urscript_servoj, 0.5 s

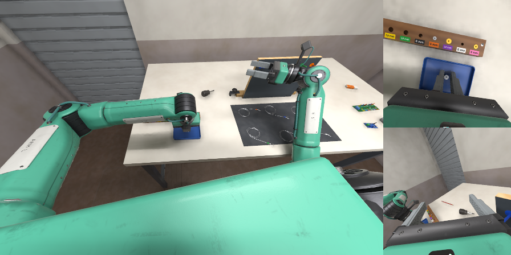R joints 15 35 23 113 -81 71 -27, 567 -361 243, 62 78 -7, 76 -62 -19, 110. L joints 74 12 -88 111 -120 94 90, 476 -63 24, 26 -3 -96, -13 -99 0, 16. Torso joints 552. Camera 125 -17 532, 56 -12 -82, -20 -98 0
servoj([0.2564, 0.6126, 0.3936, 1.9741, -1.4085, 1.2398, -0.4766]) # right
rq_move(0) # right
servoj([1.2987, 0.2095, -1.5420, 1.9345, -2.1008, 1.6415, 1.5644]) # left
rq_move(218) # left
set_torso([0.552])

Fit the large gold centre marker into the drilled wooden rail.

servoj([0.2570, 0.6126, 0.3928, 1.9733, -1.4088, 1.2397, -0.4767]) # right
servoj([1.3415, 0.2102, -1.4957, 1.9032, -2.0456, 1.6600, 1.5202]) # left
